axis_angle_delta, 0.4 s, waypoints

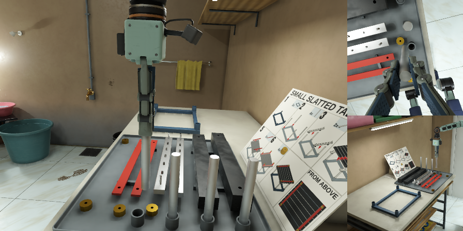R 634 76 227, 0 0 -100, 1 -100 0, 18. Base. Camera 694 -322 362, -2 96 -28, 100 3 5

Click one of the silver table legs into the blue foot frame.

position: 0.0 0.0 0.0; rotation: 0.39 0.31 -0.87 0.7; gripper: 0.8
base: 2.5 4.2 0.0
